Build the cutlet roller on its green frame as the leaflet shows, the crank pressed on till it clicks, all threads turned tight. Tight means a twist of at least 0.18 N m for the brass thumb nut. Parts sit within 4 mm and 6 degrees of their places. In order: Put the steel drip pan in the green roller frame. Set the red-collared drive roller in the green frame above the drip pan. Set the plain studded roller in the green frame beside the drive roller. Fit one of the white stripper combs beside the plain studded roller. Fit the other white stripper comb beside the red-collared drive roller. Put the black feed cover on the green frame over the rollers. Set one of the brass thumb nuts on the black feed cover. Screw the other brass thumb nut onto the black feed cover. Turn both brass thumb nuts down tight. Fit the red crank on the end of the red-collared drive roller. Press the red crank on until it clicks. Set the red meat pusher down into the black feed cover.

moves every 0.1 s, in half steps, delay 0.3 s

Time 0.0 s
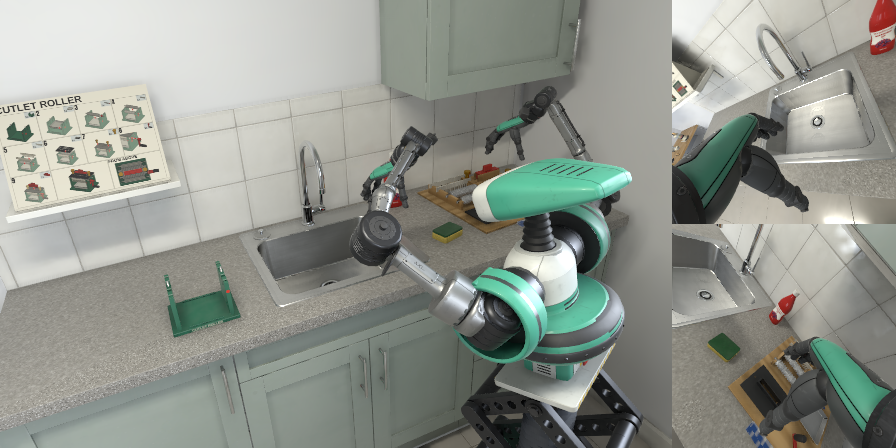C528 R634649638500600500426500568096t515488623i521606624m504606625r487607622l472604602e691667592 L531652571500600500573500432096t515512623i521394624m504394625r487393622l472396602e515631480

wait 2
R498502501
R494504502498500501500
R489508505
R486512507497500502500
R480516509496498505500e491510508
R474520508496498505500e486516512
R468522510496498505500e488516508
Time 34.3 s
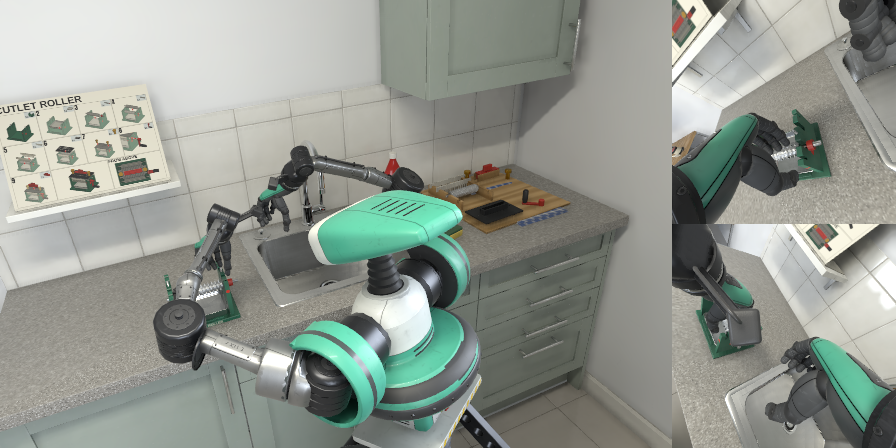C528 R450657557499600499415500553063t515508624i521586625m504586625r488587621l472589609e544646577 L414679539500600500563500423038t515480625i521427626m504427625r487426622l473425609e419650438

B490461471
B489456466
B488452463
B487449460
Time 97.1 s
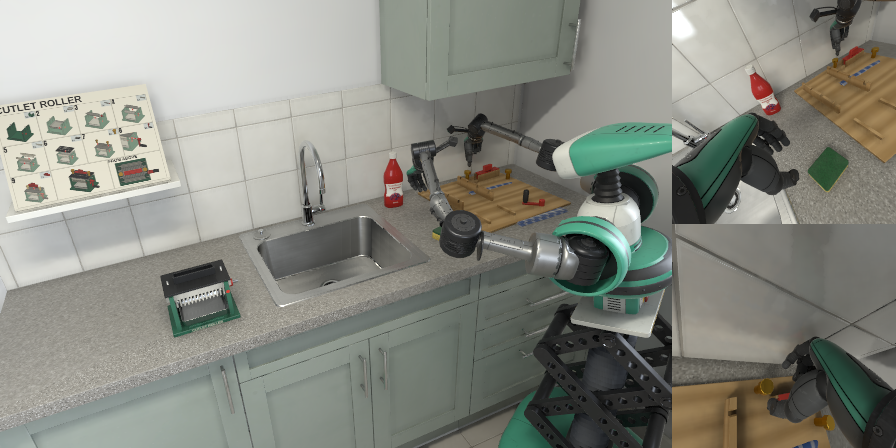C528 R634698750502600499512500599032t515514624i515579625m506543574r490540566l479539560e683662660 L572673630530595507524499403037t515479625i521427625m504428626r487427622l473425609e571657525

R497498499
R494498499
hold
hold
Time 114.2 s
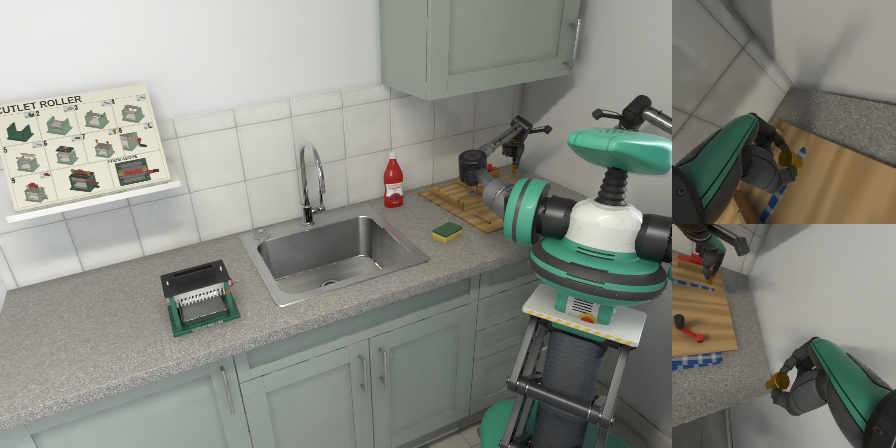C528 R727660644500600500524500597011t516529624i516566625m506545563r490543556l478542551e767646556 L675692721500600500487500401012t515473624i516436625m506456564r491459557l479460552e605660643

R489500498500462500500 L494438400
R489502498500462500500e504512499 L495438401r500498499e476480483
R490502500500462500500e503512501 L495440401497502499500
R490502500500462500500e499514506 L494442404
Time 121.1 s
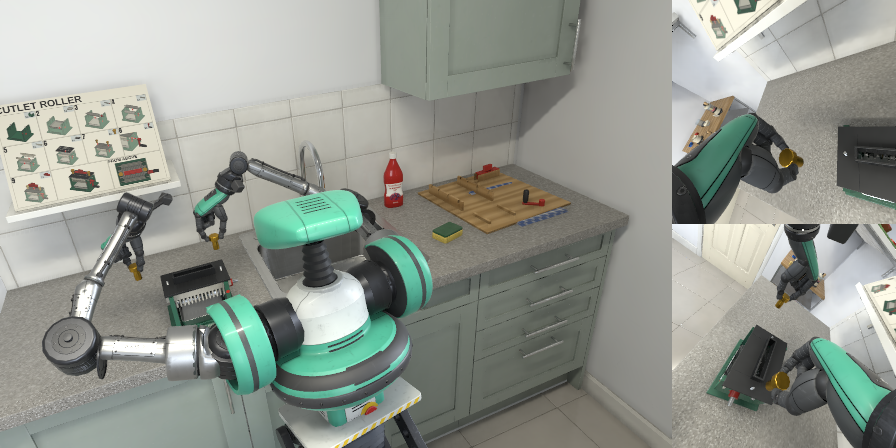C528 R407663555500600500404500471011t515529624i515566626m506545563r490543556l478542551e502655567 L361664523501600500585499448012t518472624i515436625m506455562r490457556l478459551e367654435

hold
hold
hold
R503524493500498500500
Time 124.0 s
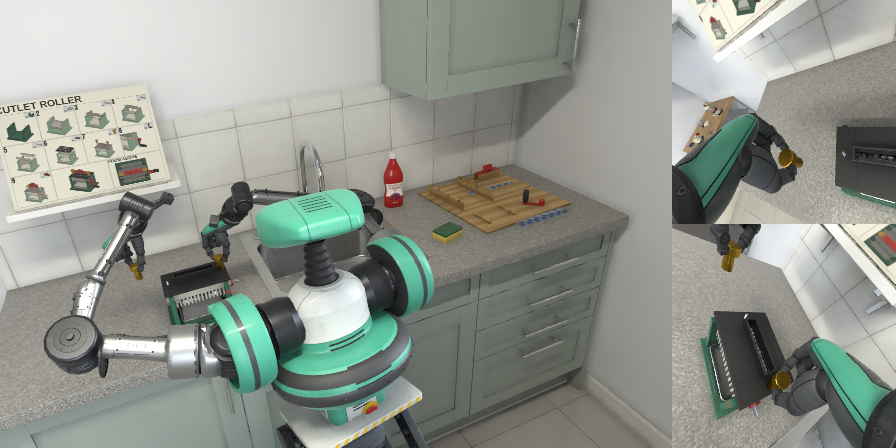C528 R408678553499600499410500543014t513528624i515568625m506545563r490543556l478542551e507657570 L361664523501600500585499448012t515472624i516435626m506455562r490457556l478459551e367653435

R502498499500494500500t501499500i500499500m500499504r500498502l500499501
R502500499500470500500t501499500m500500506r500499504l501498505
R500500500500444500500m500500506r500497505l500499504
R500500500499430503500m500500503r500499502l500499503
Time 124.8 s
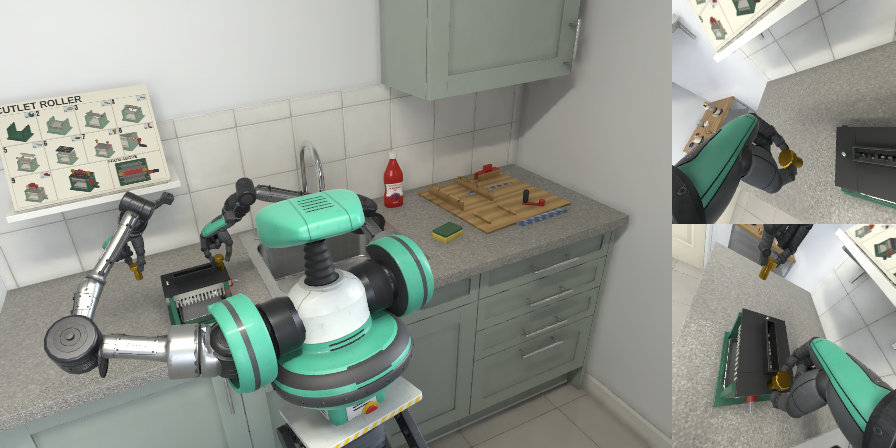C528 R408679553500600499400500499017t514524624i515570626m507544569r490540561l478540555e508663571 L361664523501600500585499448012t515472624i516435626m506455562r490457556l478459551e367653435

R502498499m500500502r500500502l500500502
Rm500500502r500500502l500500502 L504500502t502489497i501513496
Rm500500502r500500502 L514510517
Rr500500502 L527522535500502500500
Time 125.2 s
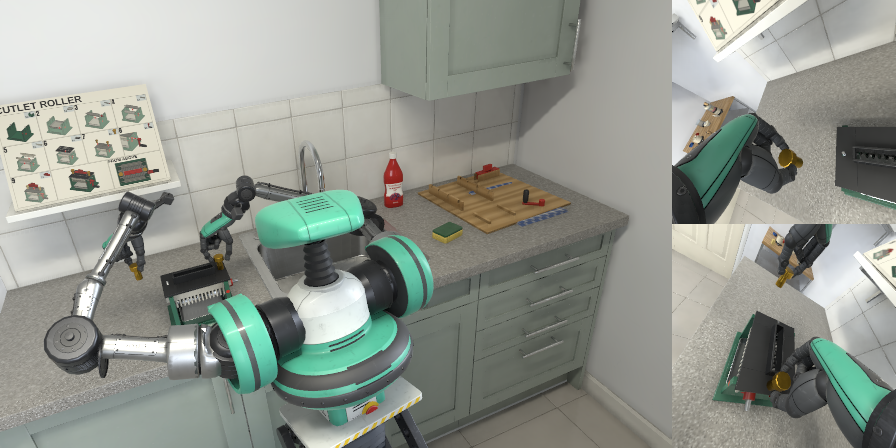C528 R407678553500600499400500491017t515524624i515569626m507544572r490540563l478540557e508663571 L361664523501600500585499448012t515472624i516435626m506455562r490457556l478459551e367654435

Rl501499501 L541534552500504500500
L547538557
L541532549500502500500
L529522536501502502500
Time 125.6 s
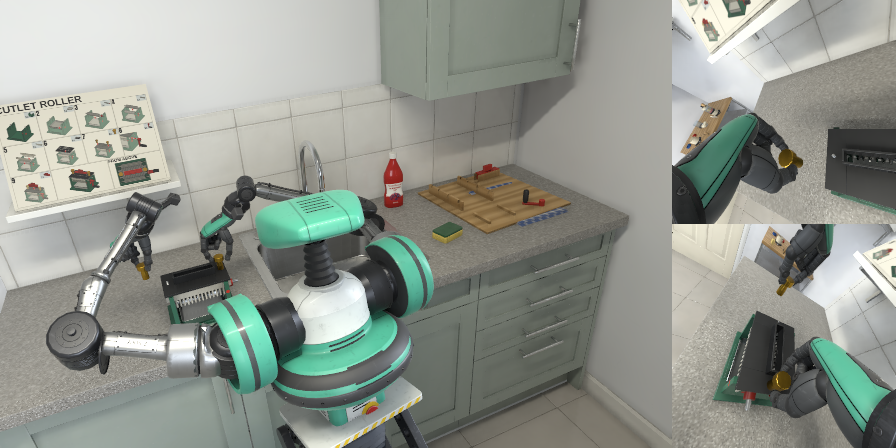C528 R407679553500600499400500491017t515524624i515569626m507543573r490540566l478539559e508663571 L366668530501600500585499447012t516473624i515436625m506455562r490457556l478459551e366653440

L515512519
hold
Lt500488497
hold
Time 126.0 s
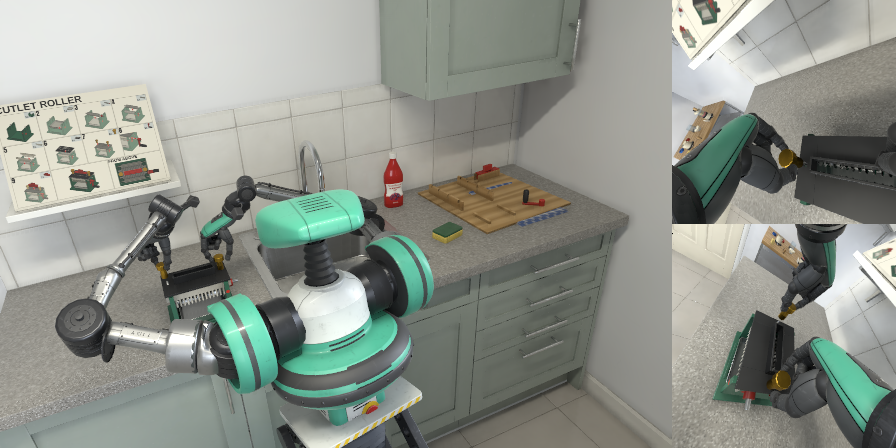C528 R408679553500600499400500491017t515524624i515569626m507544573r490540566l479539560e508663571 L373674538500600500584500446012t517473624i515436625m506455562r490457556l478459551e366653448

hold
hold
L502504499499500503500
L502508499499500506500
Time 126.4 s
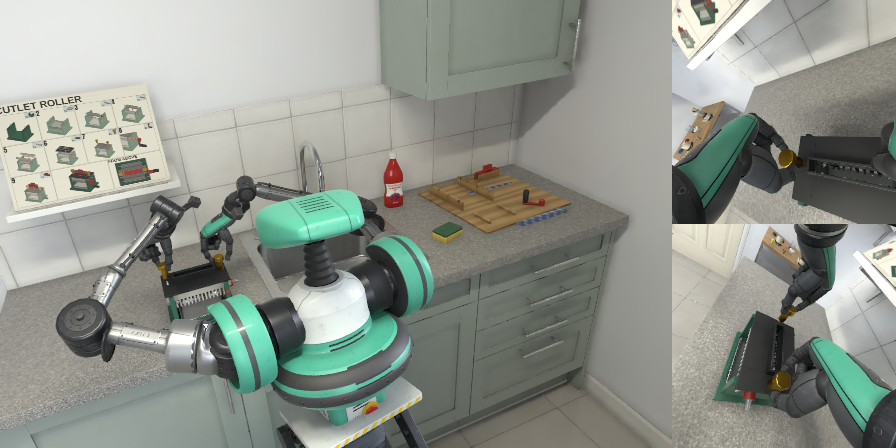C528 R408679553500600499400500491017t515524624i515569626m507544573r490540566l479539560e508663571 L373674538500600500584500446012t516472624i515436625m506455562r490457556l478459551e366653448

L502510499499500506500
L502508499
L502510499t499489497i502513496
L500512500
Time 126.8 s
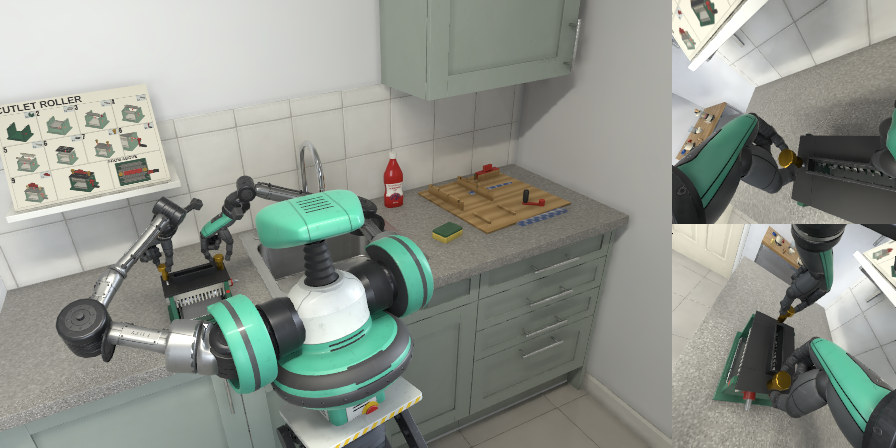C528 R408679553500600499400500491017t515524624i515569626m507544573r490540566l479539560e508663571 L373675538497600500584502446012t516472624i515436625m506455562r490457556l478459551e366654448

L500512500
L502510499500506500500
L502504499497542499500e496508466
L501500497497582499500
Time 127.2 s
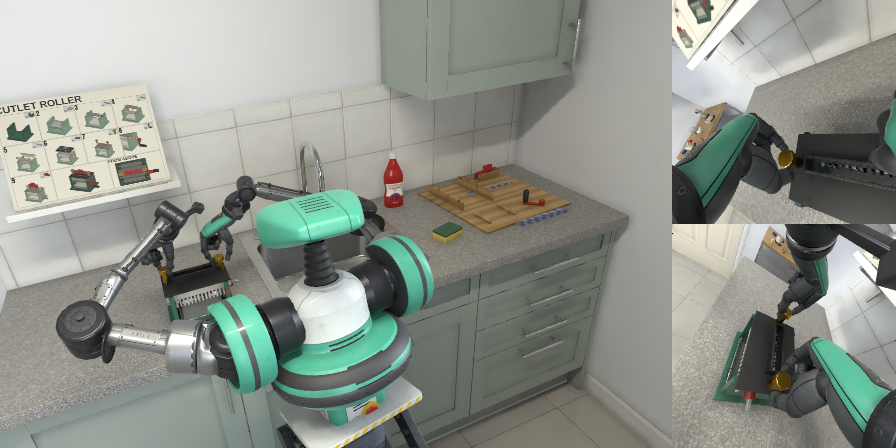C528 R408679553500600499400500491017t515524624i515569626m507544573r490540566l479539560e508663571 L373678538497600500584502446012t515473624i515436625m506455562r490457556l478459551e366655447

L501500497497602499500
L501500497499600498500
L499498498499564498500
L499498498502526499500
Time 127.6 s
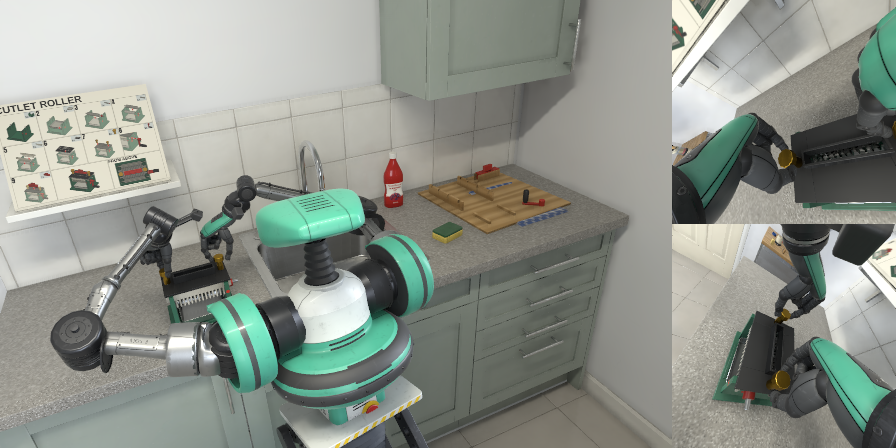C528 R408678553500600499400500491017t515524624i515569626m507544573r490540566l479539560e508663571 L373679538497600499550500413012t515472624i515435625m506455562r490457556l478459551e366658439

hold
hold
R499494498502500499500 Lt500492498i502510497
R497490495503500498500 Lt500497499i501503499
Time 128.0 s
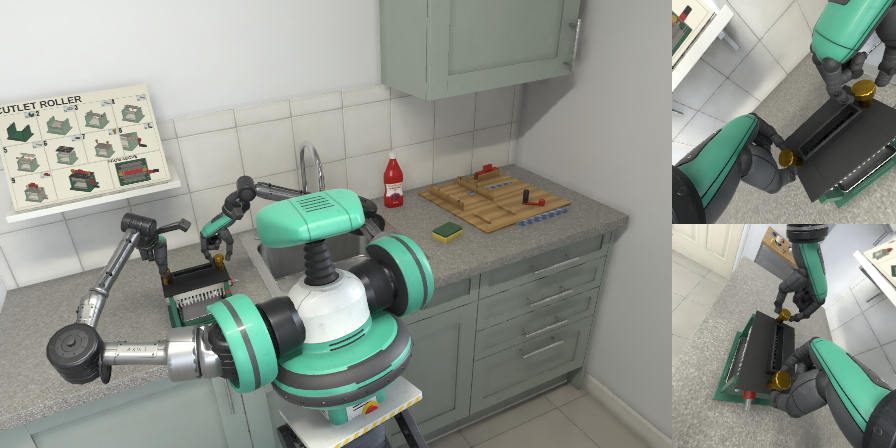C528 R408679553500600499400500491017t515524624i515569626m507544573r490540566l479539560e508663571 L373679538497600500523500403012t516473624i515436625m506455562r490457556l478459551e366660435

R498492477 Lt500501500i500499500
R505498465m500500501 Lt500501500i500499500
R521500481 Lt500502500i500498500
R530500511 L497498499
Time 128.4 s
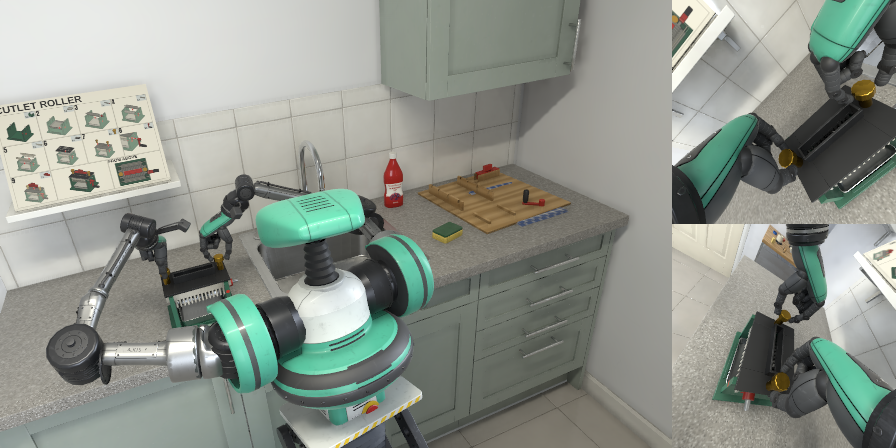C528 R407677551501600500400501491017t515524624i515569626m507544573r490540566l479539560e507661570 L373679538497600500523500403014t516473624i515434625m506455562r490457556l478459551e366660435

R515500526500500500500 L479498495499500498500
R497500527 L465500488499500496500t500499500
R497500534 L482500478501500494500i500499500m500501502r500501502l500501501
R505500538i499494499 L515502475t499500500m500501506r500502504l500501503
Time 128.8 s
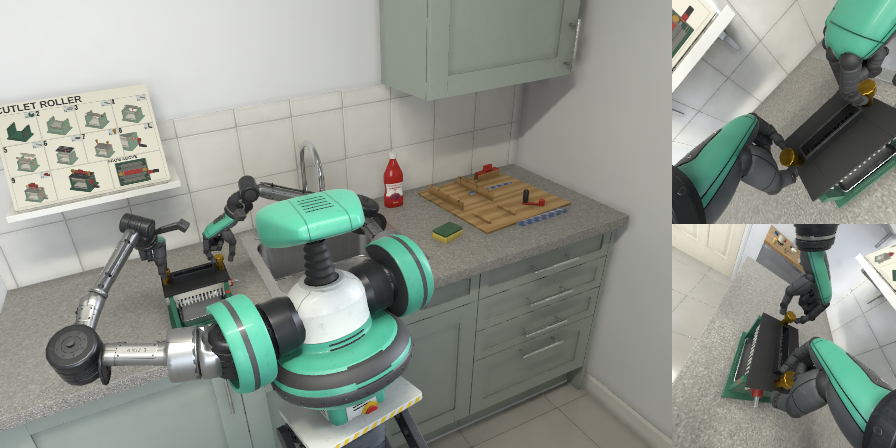C528 R411677550500600500400500490019t515524624i516573626m507543574r490540566l479539560e510662571 L371678537498600500523500403016t516475624i515432625m506455562r490457556l478459551e366660435

R495500535i499492499 L531500493i500499500r500503505
R477500526i500490498 L531498510t499501501i500499500m500500506r500501506l501501506
R462500502 L536498509m500500505l501501504e498490511
R463500482i501500500 L534500501i502507499m500501503l501501504
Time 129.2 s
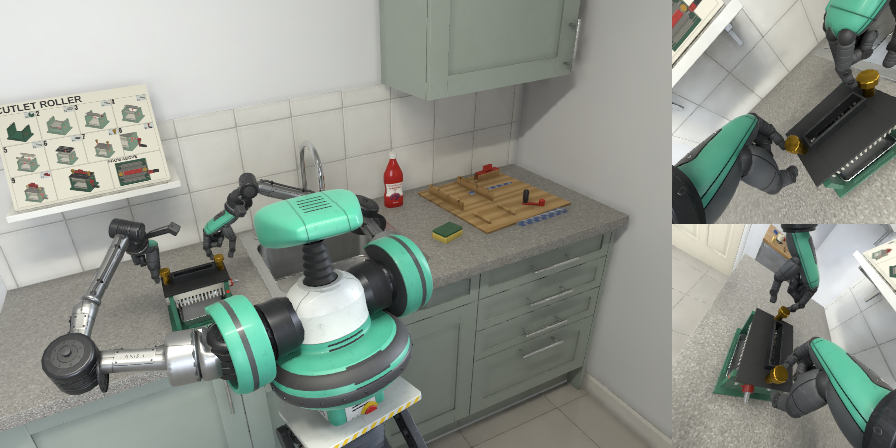C528 R409677556501600501400501491018t515524624i514572626m507543574r490540566l479539560e510663571 L370679533500600500523500403017t516475624i514428626m506456567r490459559l478460553e366661431

R485498471i500503501 L530498511i502509499m500500502r500500502
R506496469 L519498528i502511499m500500501l500500501
R504498468 L497500538i501508499
R496500466t507505500 L478500535i499500500m500500502
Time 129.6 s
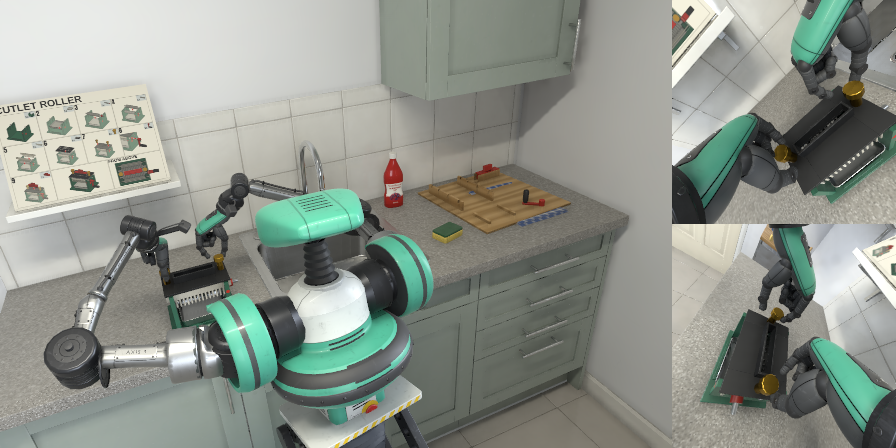C528 R403678555501600501400501491019t511522624i515568625m507543574r490540566l479539560e504662569 L377678536500600500523500403018t515475625i515427626m507457571r490459564l479461558e366660433

R506500467t509507500 L471500510r500500501l500500501
R527500472t509511499e524496510 L472500488i499497500
R538500495 L468500488t495497499
R537500518t499501500 L466500499t491496498i500499500
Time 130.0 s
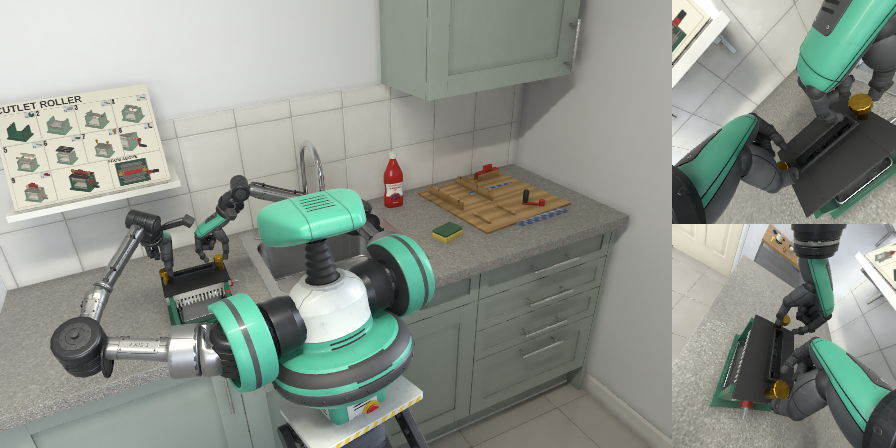C528 R405677549501600501400501491021t514520625i515569626m507544574r490540566l479539560e504662569 L375678542500600500523499403019t519478625i515432625m507457573r490459565l478461559e365659439

R515500529t497498500 L469500490t491493498
R494502531 L480502470t494490498
R495502535 L503502459
R505500535i499495499 L525500466t502500500
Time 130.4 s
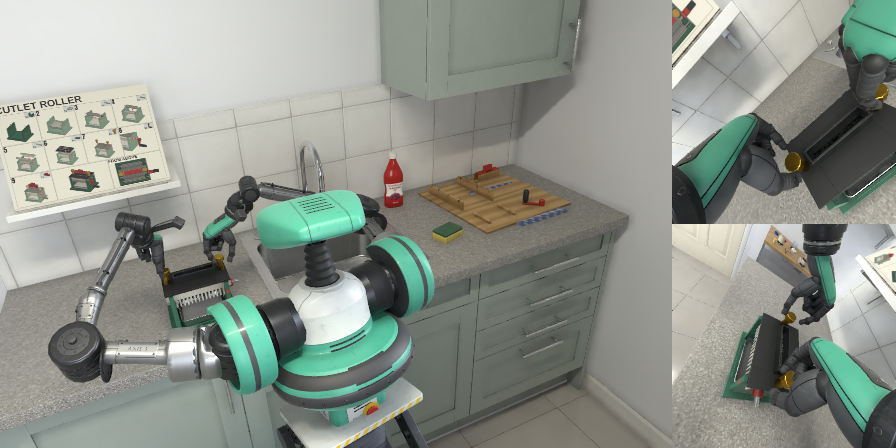C528 R411677550500600501400500490016t517526624i516572626m507544574r490540566l479539560e510662571 L369678539500600500523500403020t514478624i515431625m507457574r490459566l478461559e365660437

R496500532i499493499 L533496492t503502501e500494490
R477500526i500491498 L530496511e500488510
R462500502i500494499 L534498510i501504500
R463498482i501500500 L533498499i502507499
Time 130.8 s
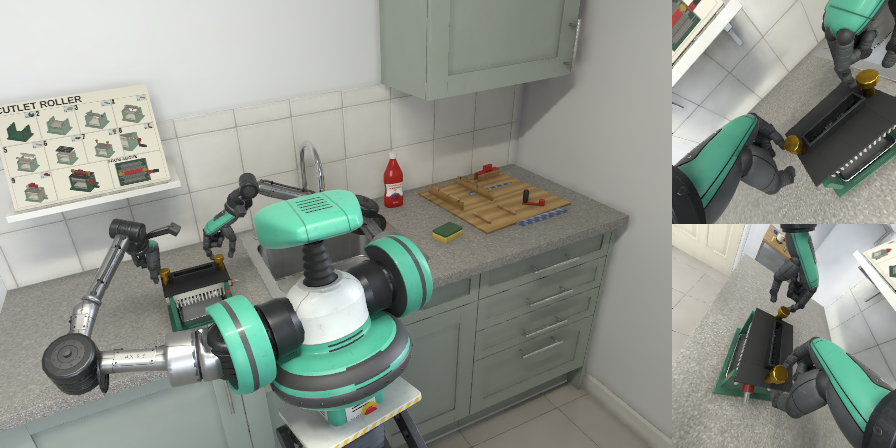C528 R409677556501600501400501491018t515525624i515572626m507544574r490540566l479539560e510662571 L371679533500600500524500403017t514474624i514427626m507457574r490459566l478461559e366661431

R485498471i500502501 L530498508i502509499
R506498469 L519500528i502511499
R504500468t504503500 L498500540i501509499
R496500466t507504500 L478500535i499500500m500500501
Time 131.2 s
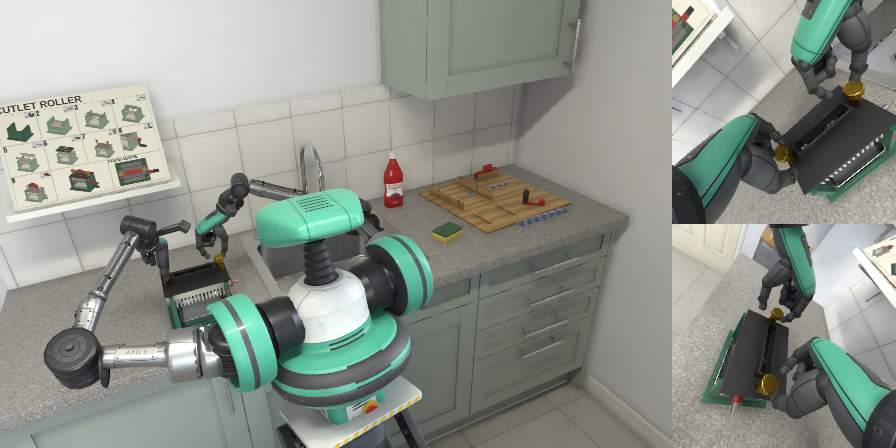C528 R403678555501600501400501491019t511522624i515568625m507543574r490540566l479539560e504661569 L377678536500600500523500403019t515476624i515427626m507457574r490459566l478461559e366660433

R508500465t508507500 L470500509i499497500
R526500470t509511500 L470500489
R538500495 L469500490
R537500518t500501500 L466502499t492496499
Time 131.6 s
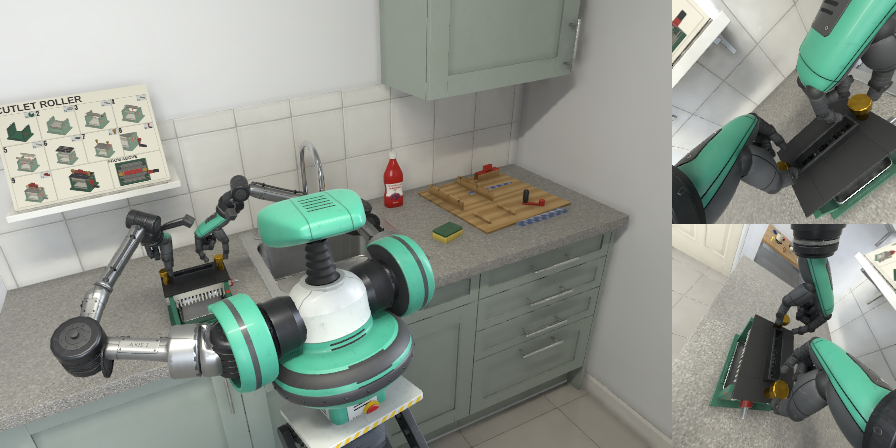C528 R405678549501600501400501491022t514520625i515569626m507543574r490540566l479539560e504661569 L375678542500600500523500403018t519478625i515433625m507457574r490459566l478461559e365659439

R515500529t497498500 L469502490t492493499
R493502529e503494501 L478502472t493490498
R495502535i499497499 L502500460t498494499
R506500537i499495499 L525500466t501500500
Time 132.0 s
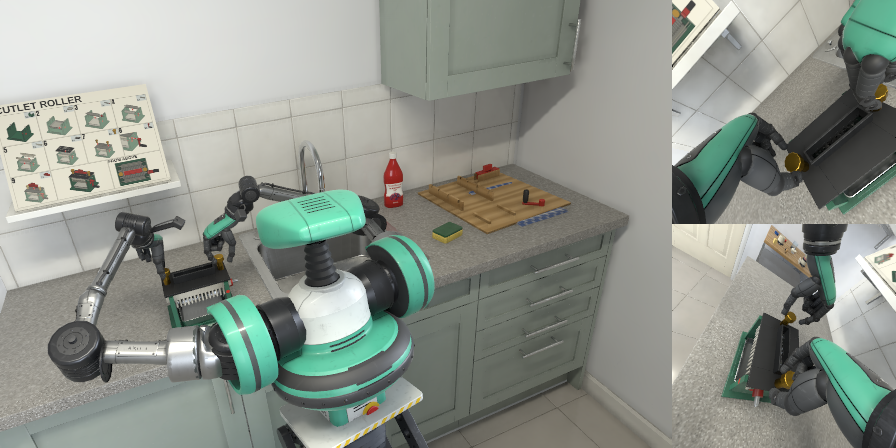C528 R411677550500600501400500490016t517526625i516572626m507544574r490540566l479539560e510663571 L369678539500600500523500403020t514479625i515431625m507457575r490459566l478461559e365660436

R497500534 L535498491t503502501
R475500524i500491499 L530498511
R461500500 L533498509i501504500
R463498482i500499500 L533498499i502507500
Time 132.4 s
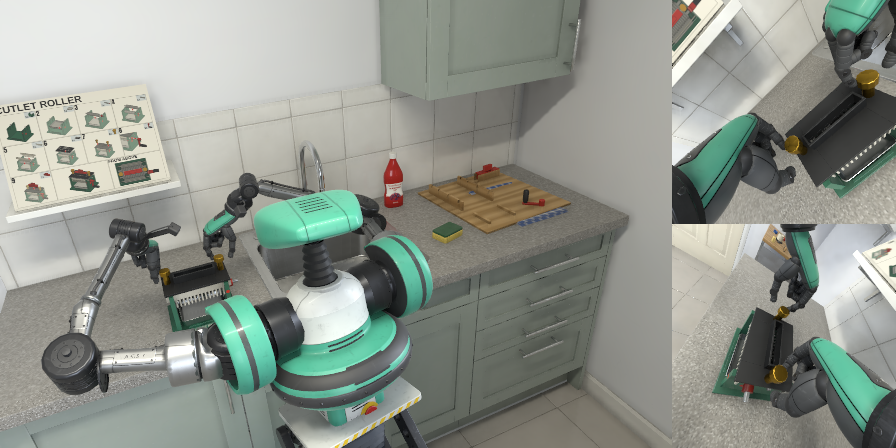C528 R409677556501600501400501491018t515525624i515572626m507543574r490540566l479539560e510662571 L371679533500600500524500403017t514474624i514427625m507457575r490459566l478461559e366661431

R487498470i500502500 L530498508i502509500
R507498468 L520500530i502512499e497486534
R504498468t505503500 L498500540i501509499
R494498467t508504500 L478498535i500500499
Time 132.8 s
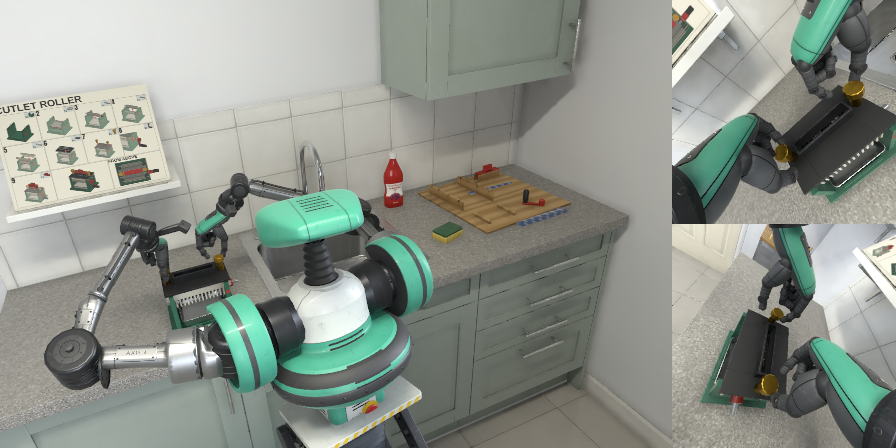C528 R403678555501600501400501491019t511522625i515568625m507544574r490540566l479539560e504661569 L377679536500600500523500403019t515476625i515427626m507457575r490459566l478461559e366660434

R506500467t509507499 L470502509i499497500
R526500470t509511499 L470500489i499496500
R540500494 L468500488t495497499
R537500518t499501500 L466502499t492496499
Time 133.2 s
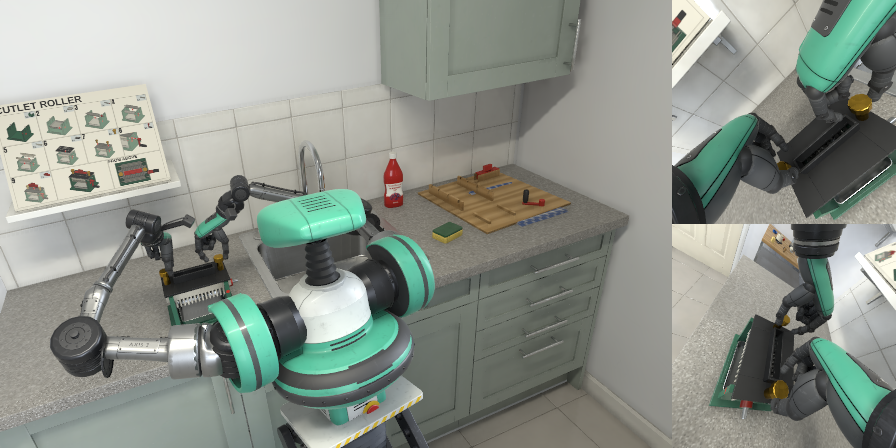C528 R405678549501600501400501491022t515520625i515569625m507544574r490540566l479539560e504661569 L375678542500600500523499403018t519478625i516433625m507457575r490459566l478461559e365659439

R516502530t497498500 L469502490t491493498
R494502531 L478502472t493490498
R495502535 L502502460t498494499
R505502535t499499500i499495499 L525500466t502500500
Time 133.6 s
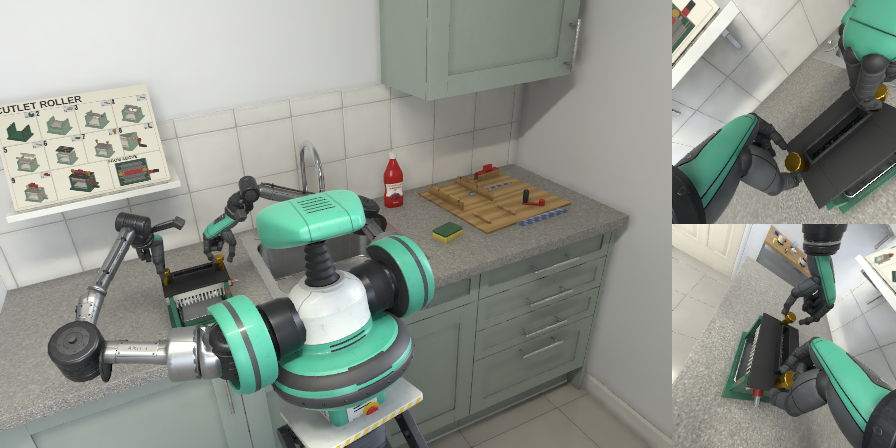C528 R411677550500600501400500490017t517526624i516572626m507544574r490540566l479539560e510663571 L369678539500600500523500403020t514479625i515431625m507457575r490459566l478461559e365660436

R496500532i499493499e497492499 L535498491t503502501
R477500526i500491499 L530498511
R461500503 L534498510i501504500
R463498482i501500500 L533498499i502507499e499490503
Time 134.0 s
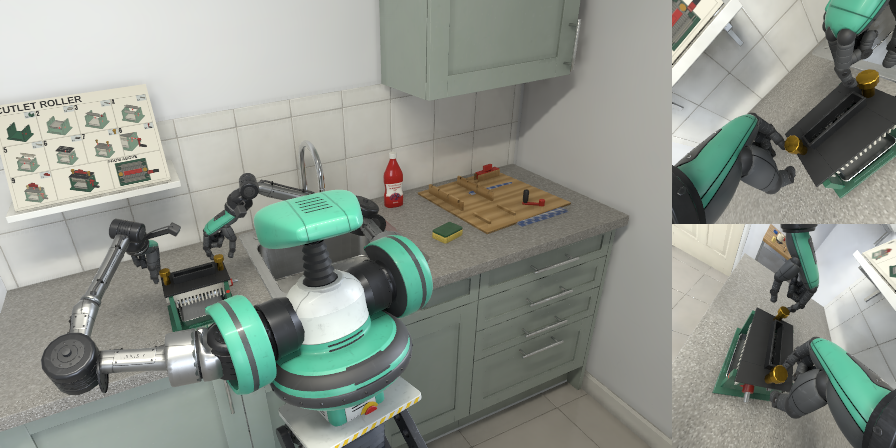C528 R409678556501600501400501491018t515524624i514572625m507544574r490540566l479539560e510663571 L371679533500600500524500403017t514474624i514427626m507457575r490459566l478461559e366661430

R487498470 L530498508i502509499
R508498470 L519498528i502511499
R504500468t505503500 L498500540i501509499
R494500467t507505500 L478500535i500501500
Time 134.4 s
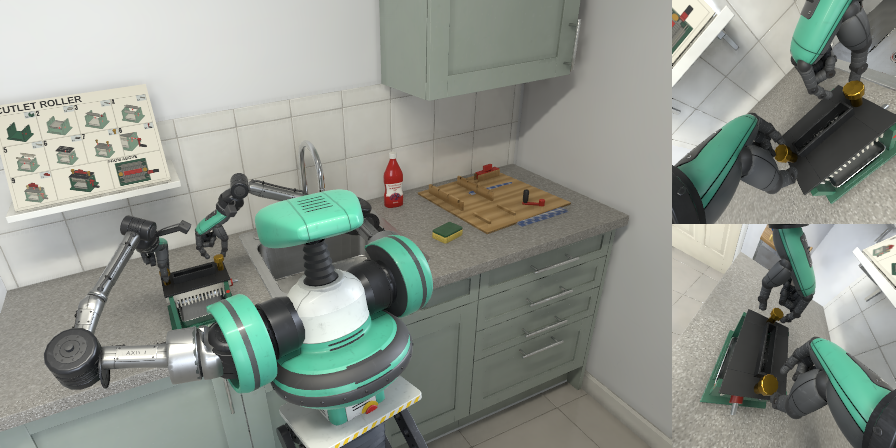C528 R403678555501600501400501491019t511522624i515568625m507544574r490540566l479539560e504661569 L377679536500600500523500403019t515476624i515427626m507457575r490459566l478461559e366660433

R506500467t508507500 L471502510i499497500
R527500472t508511499 L470500489
R538500495t504508499i499501500 L468500488
R537500518t499501500 L466502499t493496499
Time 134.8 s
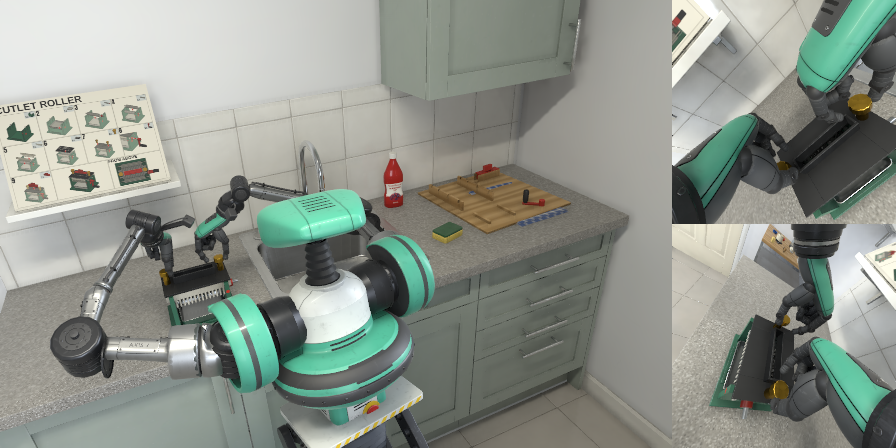C528 R405678549501600501400501491021t514520625i516569625m507544574r490540566l479539560e504661569 L375679542500600500523499403018t519478625i516433625m507457575r490459566l478461559e365659439

R515502529t497498500 L469502490t492493498
R493502529 L480502475t493490498
R495502535i499497500 L508500480t498494499
R506502537i499495500 L533500499t501500500
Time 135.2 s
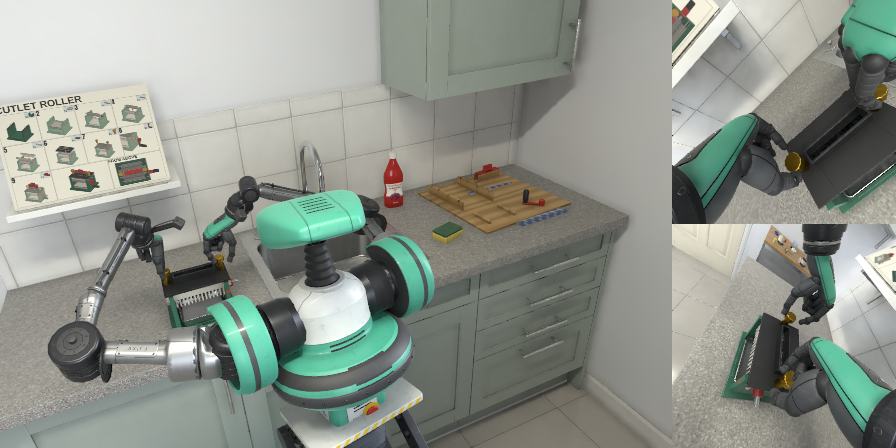C528 R411677550500600501400500490016t517526624i516572625m507544574r490540566l479539560e510663571 L369679539500600500523500403020t515479625i515431625m507457575r490459566l478461559e365660436

R497500534i500493499 L535498508t503502501
R478500525i501491499
R477500492i501493499 L503498501
R491500465i500499500
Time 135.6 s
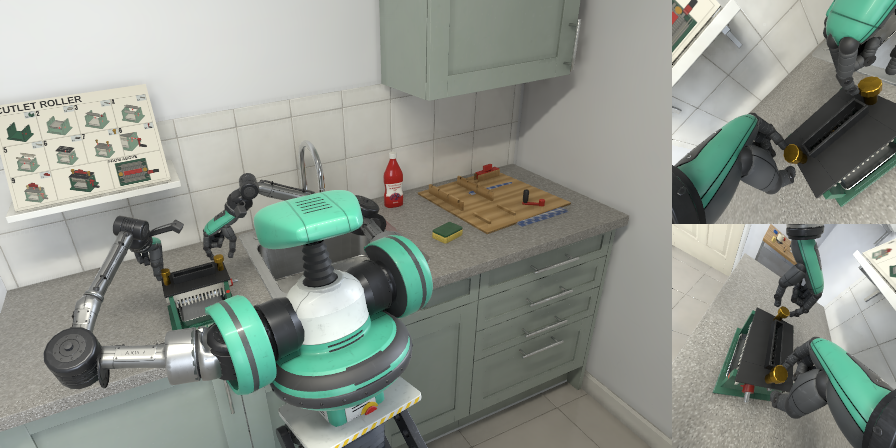C528 R410678556501600500400501491018t515525624i514572626m507544574r490540566l479539560e510663571 L372679537500600500523500403015t514474624i515431625m507457575r490459566l478461559e365660435

R500500468i500502500
hold
hold
hold
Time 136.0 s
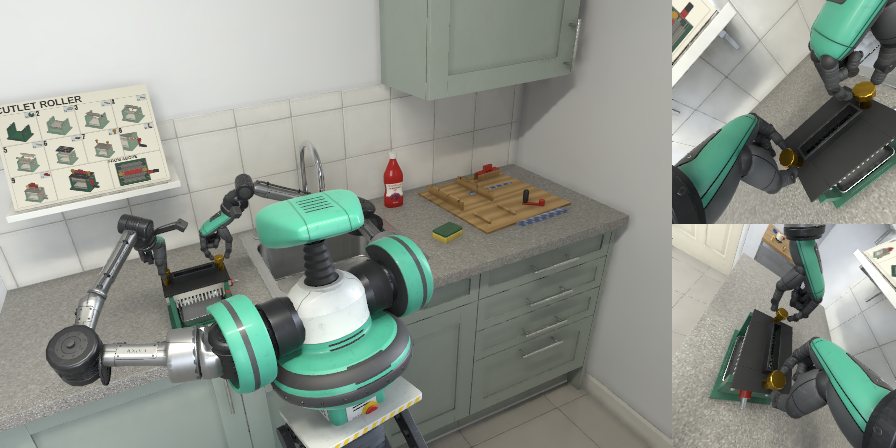C528 R407678553501600501400501491016t515525624i515567625m507544574r490540566l479539560e507663570 L373679537500600500523500403016t515475624i515431625m507457575r490459566l478461559e366660435

hold
hold
L499500498
R502498499
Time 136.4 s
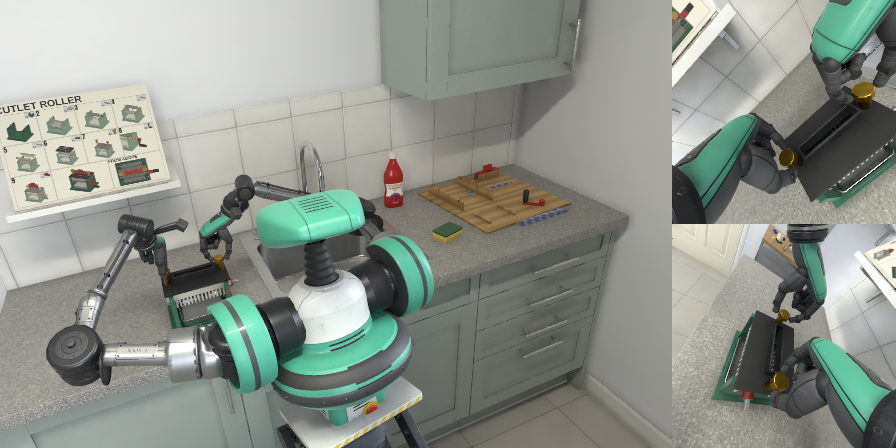C528 R407678553501600501400501491016t515525624i515569625m507544574r490540566l479539560e507663570 L373679538500600500523500403016t515475624i515431625m507457575r490459566l478461559e366660435

hold
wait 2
R500500500 L482500495498500501500
R500502500 L466500490
L485500479
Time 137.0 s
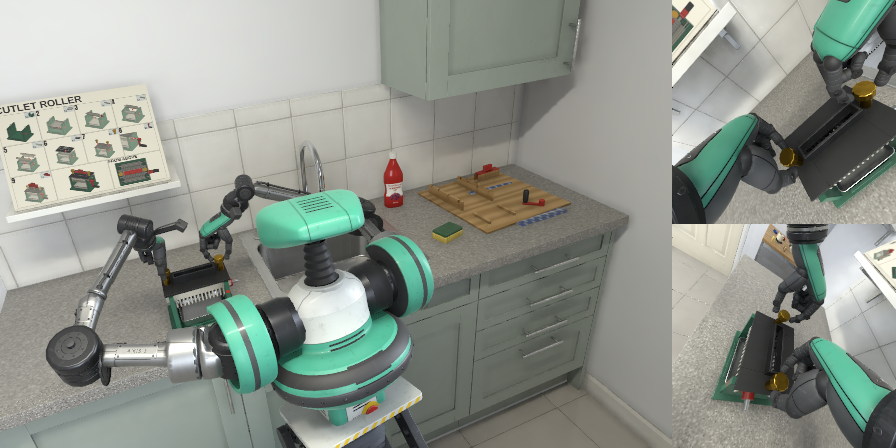C528 R407678553501600501400501491016t515525624i515569625m507544574r490540566l479539560e507663570 L373679537500600500523500403016t515475624i515431625m507457575r490459566l478461559e366660435

R499500503 L516498474
R499498520e503492501 L529498490
R495498535 L527498508
R484498519 L533498509
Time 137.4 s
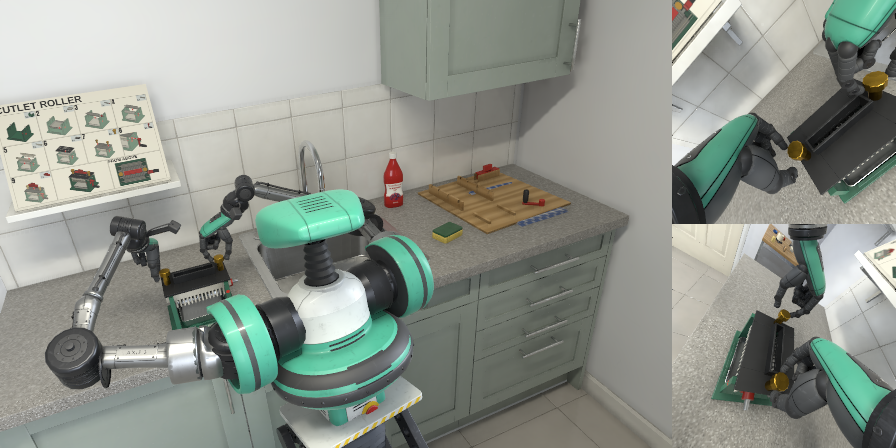C528 R407678553501600501400501491016t515525624i515569625m507544574r490540566l479539560e507663570 L369679534500600499523499403016t515475624i515431625m507457575r490459566l478461559e366661431

R476500490 L537498501i502508500e498490501
R488498472 L531498510i502510499
R506498469 L519500528i502512499
R503498466 L497500538
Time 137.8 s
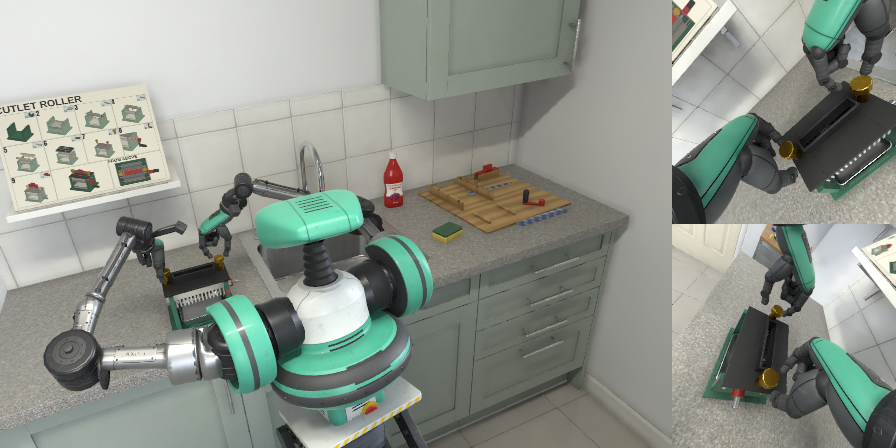C528 R404678557501600500400501491016t515525624i515569625m507544574r490540566l479539560e504661569 L374679535500600499523499403020t515475624i514423626m507457575r490459566l478461559e366660433

R496500466500500500500t508504500 L478500535i500499500
R506500467t509507500 L471500510
R526500470t509511500 L472500488i499496501
R539502493t505509499 L468500488i499498500
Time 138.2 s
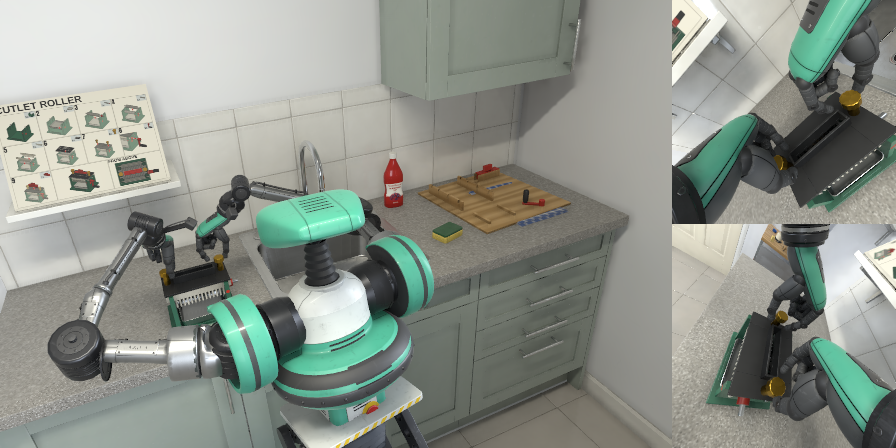C528 R404678552501600501400501491024t509518624i515569625m507544574r490540566l479539560e504661569 L377679541500600499523499403015t515476624i516435625m507457575r490459566l478461559e365659439

R537502518t499501500 L466502499t492497499
R514500531t497498500 L469502490t491493499
R494500531 L478502472t492490498
R495500535 L502500460t497493499
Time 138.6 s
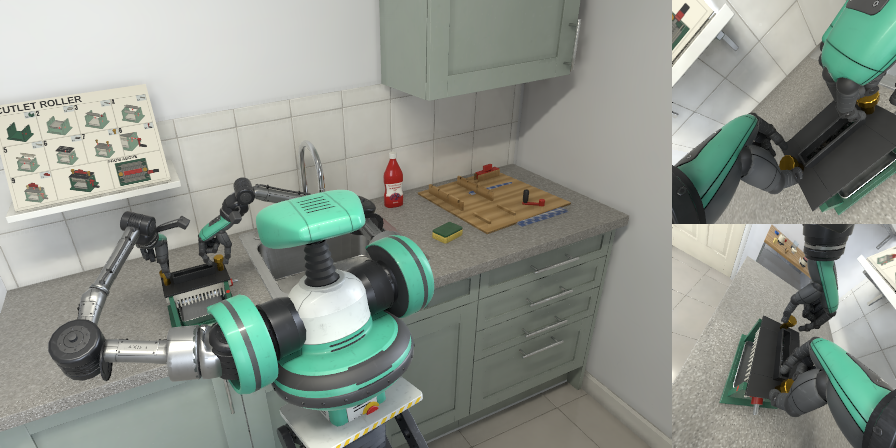C528 R410678548500600502400501491014t518527624i515569625m507544574r490540566l479539560e510663571 L372679540500600499523499403023t520482625i515431625m507457575r490459566l478461559e365659438

R507500534i498495499 L525500466t502499500
R496500532i499493499 L534498489t503502500
R475500524i500491499 L531498510
R460500501 L534500510
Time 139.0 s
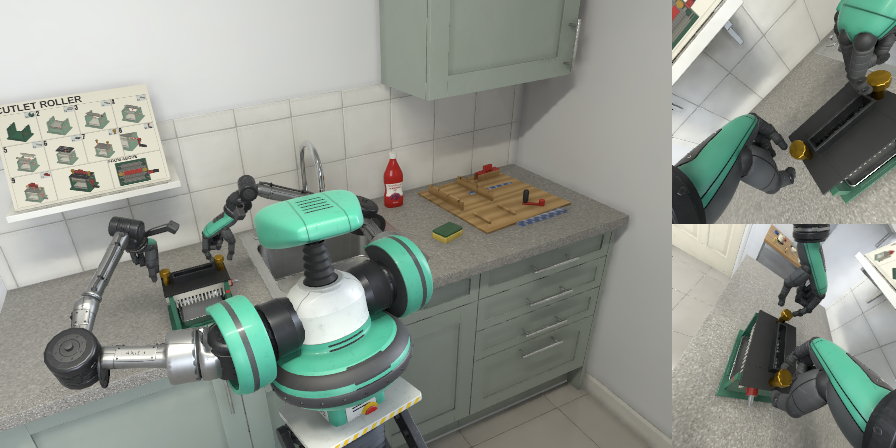C528 R409678554501600501400501491019t515525624i516575626m507544574r490540566l479539560e510663571 L369679534500600500523500403015t512473624i515431625m507457575r490459566l478461559e366661431

R463500482i500500501e469486487 L533500499i502508499
R487498470 L528498509i502509499
R508496470i500502500 L520498530t501500501i502511499e497488534
R504498468 L498500540i501508499e498486536
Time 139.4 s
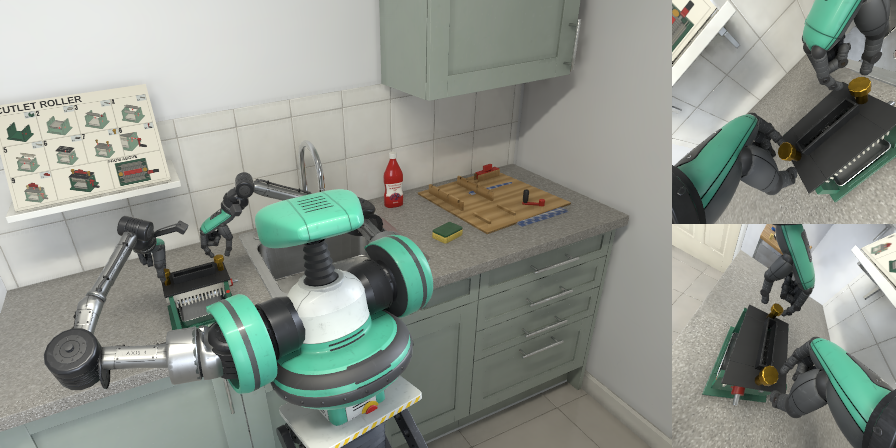C528 R404678557501600500400501491016t515525624i515567625m507543574r490540566l479539560e504662569 L375679535500600499523499403020t514476624i514424626m507457575r490459566l478461559e366660433

R496500466t507504500 L477500533i499500500
R506500467t509507500 L470500509i499497501
R526500470t510510499 L470500489
R539500493t506509499 L469500490t495497499
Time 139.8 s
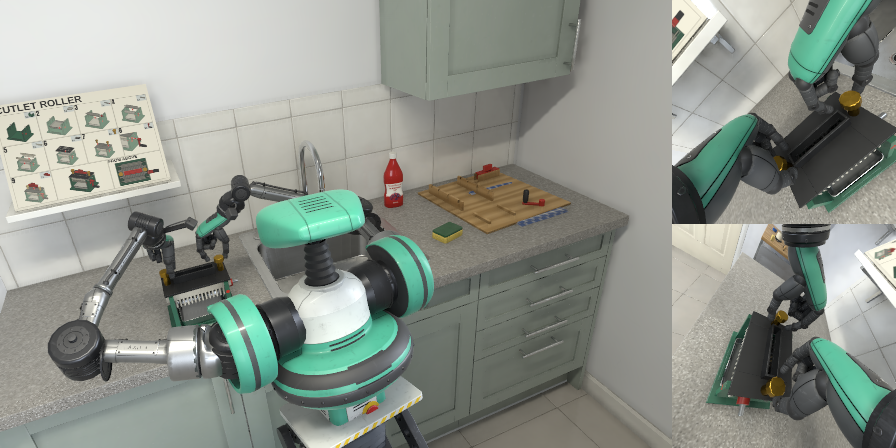C528 R404678552501600501400501491023t509518625i515569625m507544574r490540566l479539560e504661569 L377679541500600499523499403015t515476625i516434625m507457575r490459566l478461559e365659439

R537500518t499501500 L466500499t491497499
R514500531t497498500 L469502490t490493498
R493502532 L478502472t492490498
R495502535t498498500i499497500 L502500460t498494499
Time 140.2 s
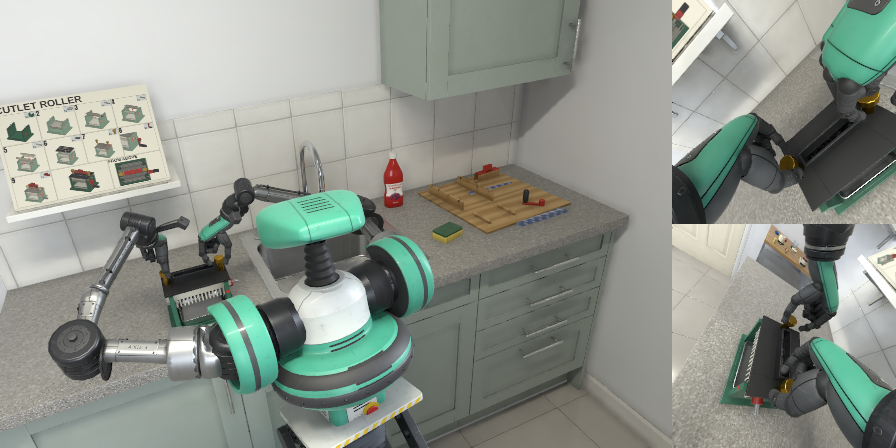C528 R410678548500600502400500491014t519527624i515569625m507544574r490540566l479539560e510662571 L372679540500600499523499403023t520482625i515431626m507457575r490459566l478461559e365659438

R507500534 L525498466t502500500
R497498531i499493499 L534498489t503502501
R475500524i500491499 L531498510t503502501
R461500503 L533500509
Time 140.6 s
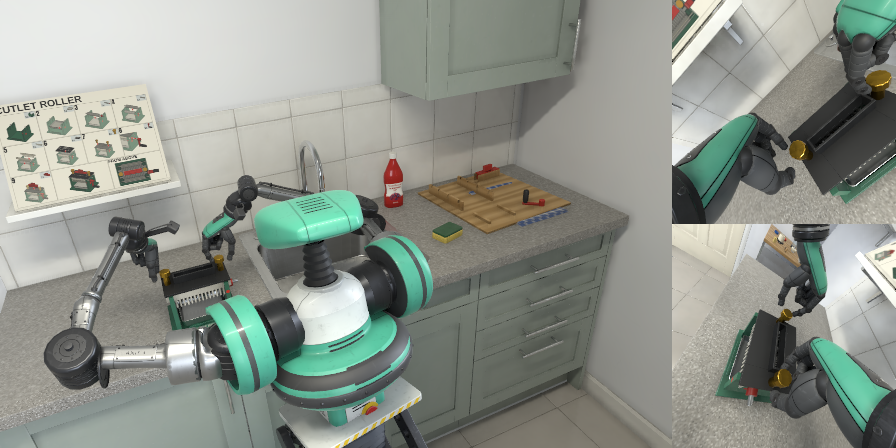C528 R409678554501600501400501491020t515524624i515575626m507544574r490540566l479539560e510663572 L369679534500600499523500403015t512474624i515431626m507457575r490459566l478461559e366661431

R463498482i501500500 L532500500i502508498
R487498470i500502500 L528498509i502510498
R506498469 L520498530i502511498
R504498468t505503500 L498498540i501508499
